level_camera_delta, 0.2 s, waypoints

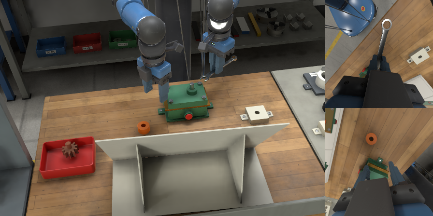R -50 736 825, 0 100 0, -72 0 69, 56. L 149 741 944, 1 100 -1, 66 -1 -75, 13. Base. Camera 839, -3 70 72, 100 4 0

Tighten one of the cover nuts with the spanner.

R492503487500479500500 L494501502500500501487 B500500500
